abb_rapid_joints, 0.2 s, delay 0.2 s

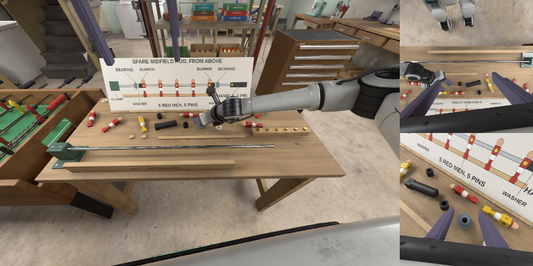R joints 92 35 -114 98 -138 41 71, 624 -97 900, 66 26 -71, 37 -93 0, 61. L joints 140 6 -119 60 -38 100 -134, 471 57 1239, 0 0 -100, 0 100 0, 128. Torso joints 377. Base. Head -9 49. Camera 147 -12 1343, 65 -10 -75, -16 -99 0
T_ROB_R: MoveAbsJ [91.6,34.9,-113.7,98.5,-138.4,40.9,70.7], vmax, fine, tool0;
T_ROB_R: g_MoveTo 60.9;
T_ROB_L: MoveAbsJ [139.9,6.2,-118.9,60.4,-37.8,99.6,-134.4], vmax, fine, tool0;
T_ROB_L: g_MoveTo 128.0;
Set_torso [376.6];
Set_base [0.0,0.0,0.0];
Set_head [-9.1,48.7];

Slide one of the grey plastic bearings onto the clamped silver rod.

T_ROB_R: MoveAbsJ [88.5,33.7,-114.8,96.4,-143.5,39.3,74.1], vmax, fine, tool0;
T_ROB_L: MoveAbsJ [139.9,6.1,-118.9,60.2,-37.8,99.7,-134.5], vmax, fine, tool0;
Set_torso [375.7];
